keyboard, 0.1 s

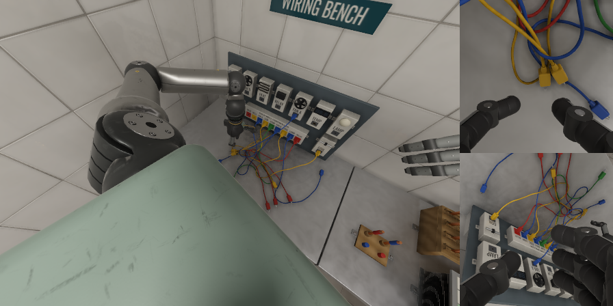R 392 273 162, -25 90 37, -96 -18 -20, 27, tips 0 -23 145, 23 21 146, 0 21 146, -23 21 146. L 27 613 469, 3 100 8, -39 8 -92, 27, tips 0 23 145, 23 -103 129, 0 -22 146, -23 -103 129. Base. Camera 1571, 0 84 54, 100 0 0

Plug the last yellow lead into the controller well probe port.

R> x1 L> a2 f10 q3 j1
